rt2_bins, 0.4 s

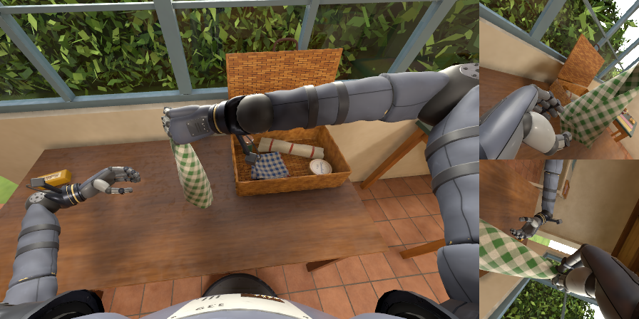R 475 155 458, 73 54 -41, -59 81 0, 0, tips 16 49 124, 23 57 127, 4 45 125, -12 47 122, -28 49 109. L 430 351 252, -9 -97 -23, -100 10 0, 35, tips 15 -22 124, 21 -72 125, 4 -72 125, -12 -73 122, -28 -75 109. Base. Head 0 52. Camera 125 0 766, 62 0 -79, 0 -100 0

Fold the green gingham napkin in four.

0 122 128 129 129 127 166 255 128 128 128 128 128 128 128 128 128 128 128 128 128 128 128 130 124 131 125 128 126 163 128 128 128 128 128 128 128 128 128 128 128 128 128 128 128 128 128 128 128 128
